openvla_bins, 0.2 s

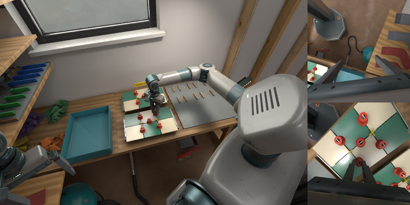R 11 66 991, 7 70 71, -81 -37 45, 27. L -340 275 467, 6 71 70, -76 49 -43, 128. Base. Camera 817, -6 -71 -70

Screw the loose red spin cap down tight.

128 128 128 133 188 188 47 128 128 128 128 128 128 255 128 128 128
